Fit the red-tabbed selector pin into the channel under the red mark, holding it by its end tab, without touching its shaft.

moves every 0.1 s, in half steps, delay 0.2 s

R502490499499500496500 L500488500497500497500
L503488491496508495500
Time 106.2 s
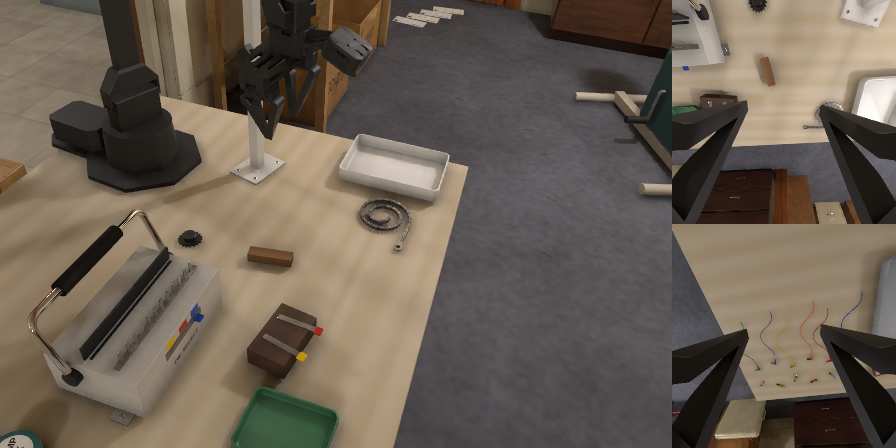C540 R396608225499600500542500591066 L490600416499600501542500591066

L509486476494520494500
L515490455494544494500
L520496432496570495500
L528508413496594495500
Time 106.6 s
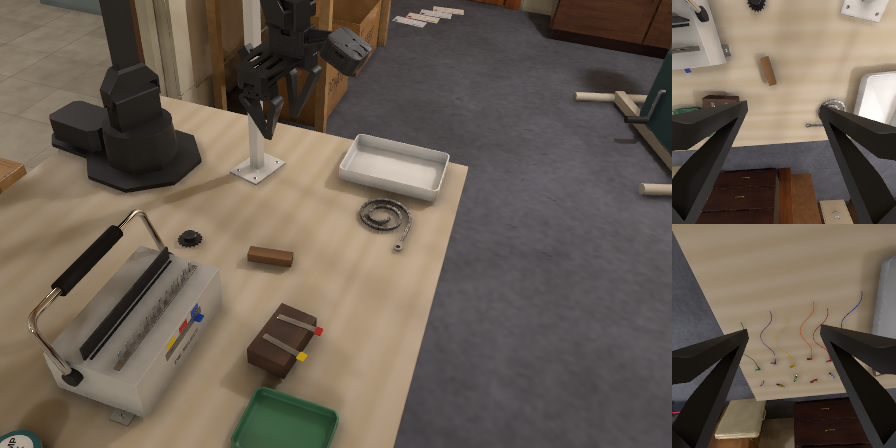C540 R396608225499600500542500591066 L490600415500600500548500588066

L536516396496610495500
L540524390496618493500
L539528388496622493500
L535532394494622496500
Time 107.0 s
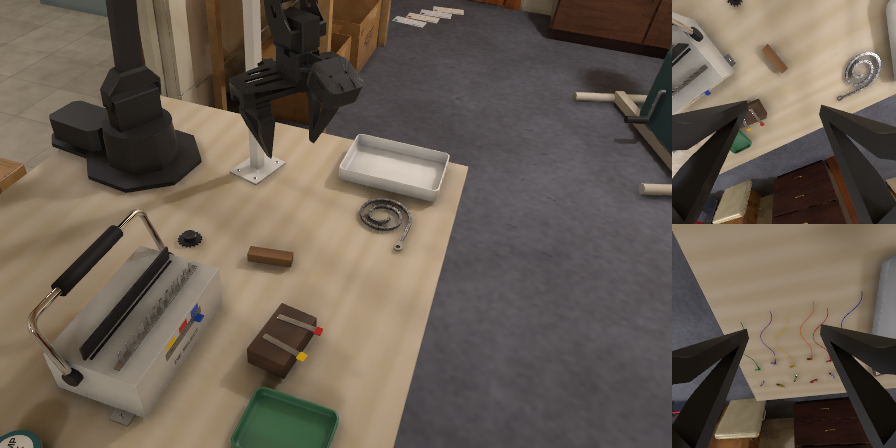C540 R396608225499600501542500591066 L494602403501600499585500553066

L530536398495622497500
L526542405496622499500
L523544410494622500500
L523546417494622502500
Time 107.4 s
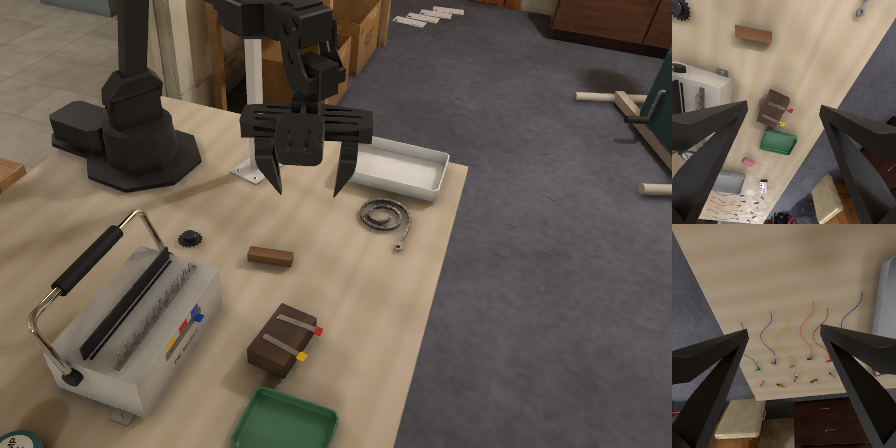C540 R396608225499600501542500591066 L500609387500600497599499487066

L523548421492622502500
L520550426492622502500
L518554433493622504500
L515554443493622504500
